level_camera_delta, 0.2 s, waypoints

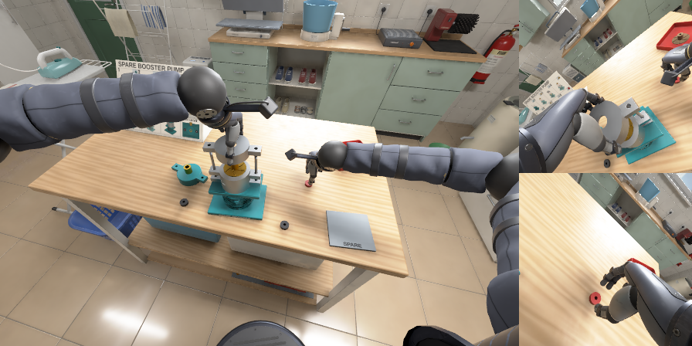R 179 535 473, 0 100 0, 13 0 99, 37, tips 15 21 125, 23 72 126, 6 73 125, -10 41 66, -22 40 59. L -65 343 402, -3 100 0, -12 0 -99, 83, tips 14 1 125, 21 -97 127, 5 -97 126, -13 -95 122, -28 -96 107. Base. Head -6 48. Camera 587, 0 74 67, 100 0 0

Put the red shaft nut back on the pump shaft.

R500500500500500500501t500500500i500500500m500500500r500500500l500500500 L500503500500500500485t500474500i499513502m500514500r501500500 B500500500
